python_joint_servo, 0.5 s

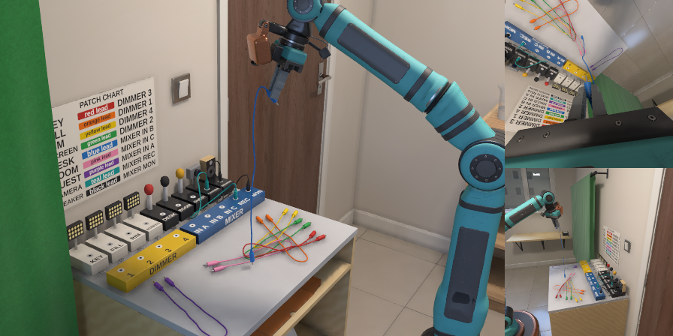R joints -33 -6 67 14 103 -37, 451 311 510, 9 33 -94, -97 26 0, 11. Camera -710 1126 949, 76 -50 -41, -54 -84 2
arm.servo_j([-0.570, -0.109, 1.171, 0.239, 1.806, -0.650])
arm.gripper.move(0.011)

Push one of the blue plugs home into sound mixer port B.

arm.servo_j([-0.580, -0.064, 0.988, 0.224, 1.850, -0.446])
arm.gripper.move(0.000)
